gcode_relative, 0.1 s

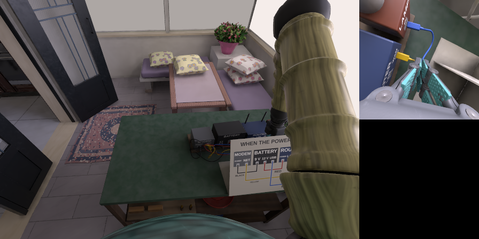R 584 -653 87, -10 -14 -99, -100 -1 10, 3. Base. Head -12 45. Camera 130 -18 851, 69 -15 -71, -21 -98 0

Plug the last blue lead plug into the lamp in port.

G91 G1 X-0.2 Y3.0 Z-1.3 A0.0 B0.0 C0.0 S0.1
